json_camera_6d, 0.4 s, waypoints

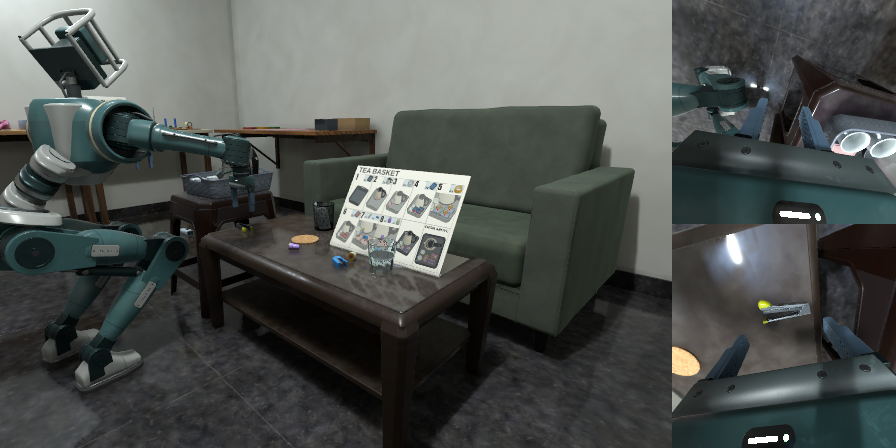R -368 -70 1489, 0 96 27, -73 -18 66, 104. L -832 -252 1630, 1 96 26, 66 -20 72, 45. Base. Camera 817, -1 -96 -26
{"right": {"position": [-0.368, -0.070, 1.489], "rotation": [-0.683, 0.195, -0.704, -0.730, -0.183, 0.658], "gripper": 0.104}, "left": {"position": [-0.832, -0.252, 1.630], "rotation": [-0.748, -0.171, 0.642, 0.664, -0.200, 0.720], "gripper": 0.045}, "base": [0.000, 0.000, 0.000]}

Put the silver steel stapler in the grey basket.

{"right": {"position": [-0.370, 0.007, 1.513], "rotation": [-0.696, 0.194, -0.692, -0.718, -0.178, 0.672], "gripper": 0.104}, "left": {"position": [-0.832, -0.252, 1.630], "rotation": [-0.748, -0.171, 0.642, 0.664, -0.200, 0.720], "gripper": 0.045}, "base": [0.000, 0.000, 0.000]}
